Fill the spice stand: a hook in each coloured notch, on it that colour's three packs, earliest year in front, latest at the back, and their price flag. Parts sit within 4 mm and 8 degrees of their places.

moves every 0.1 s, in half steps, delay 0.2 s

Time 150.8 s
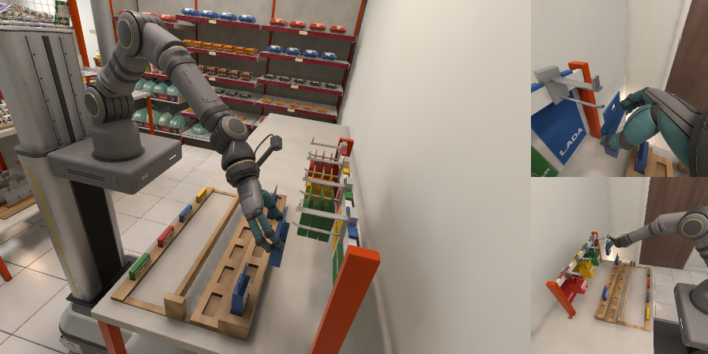C529 R516580338569571484477500403045t513511605i518568606m503568605e433512412

R541508491
R535508493
hold
R512502496
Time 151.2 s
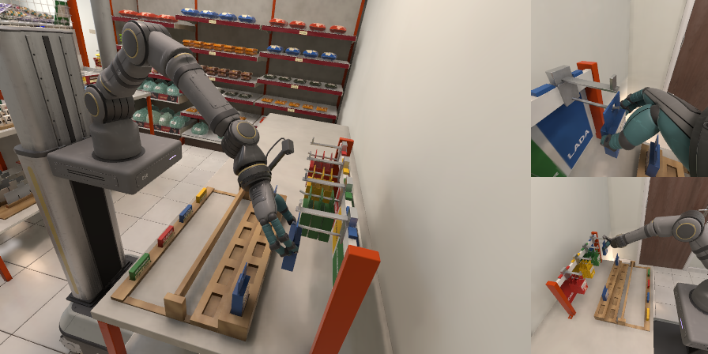C529 R523581336570570484477500403045t513511605i518568606m503568605e436517409

hold
hold
hold
R500500500t500509499i500495499m500497499
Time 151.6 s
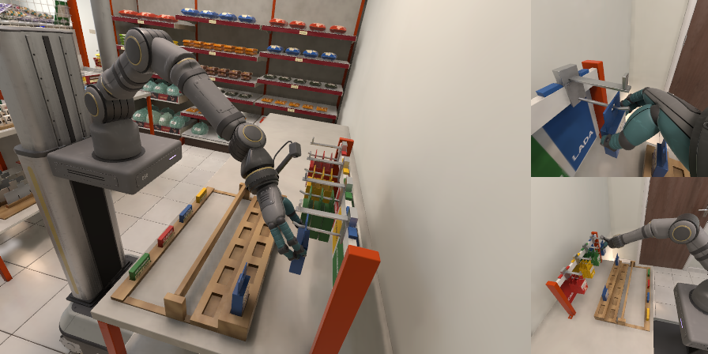C529 R525582336570570484477500403045t513511605i518568606m503568605e437518409

R500502500t500503500i500498500m500499500
Rt500499500i500501500m500501500
Rt500499500i500501500m500501500
Rt500498500i500502500m500502500
Rt500498500i500502500m500503500
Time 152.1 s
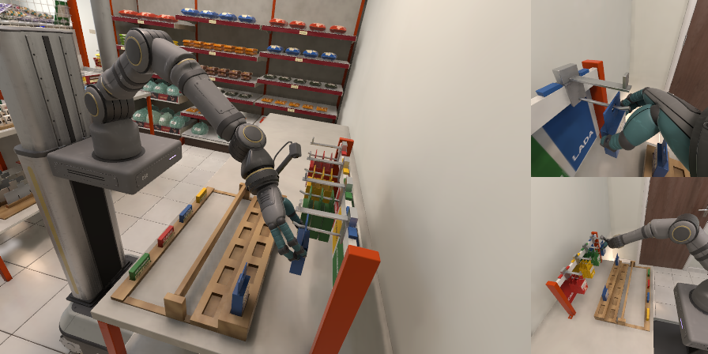C529 R525582336570570484477500403048t512509605i518569606m503570605e437518409

Rt500494500i500505500m500505500
Rt500494500i500506500m500505500
hold
hold
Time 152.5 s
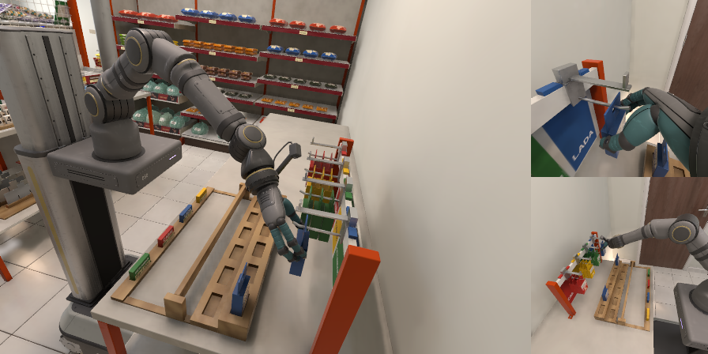C529 R525582336570570484477500403055t512505605i518573606m503573605e437518409

hold
hold
R480492502
R459486511
R438482530
